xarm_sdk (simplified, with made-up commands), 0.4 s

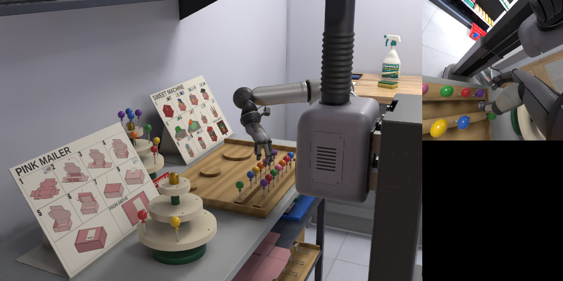R 315 -260 144, 1 1 -100, -77 63 0, 38, tips 13 14 105, 20 65 105, 5 64 105, -8 34 55. Base. Camera -163 1025 676, 43 -84 -32, -90 -44 -3
arm.set_servo_cartesian([314.7, -260.1, 143.7, 179.8, 0.7, -129.2])
arm.set_gripper_position(403)
arm.move_thumb(12.7, 13.8, 104.7)
arm.move_index(19.7, 64.7, 105.4)
arm.move_middle(5.2, 64.5, 105.3)
arm.move_ring(-8.1, 33.7, 55.4)
base.move(0.0, 0.0, 0.0)

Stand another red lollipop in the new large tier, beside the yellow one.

arm.set_servo_cartesian([301.2, -281.1, 106.9, 180.0, 0.1, -122.7])
arm.set_gripper_position(405)
arm.move_thumb(12.8, 13.9, 104.7)
arm.move_index(19.7, 65.2, 105.4)
arm.move_middle(5.3, 64.9, 105.2)
arm.move_ring(-8.1, 33.7, 55.5)
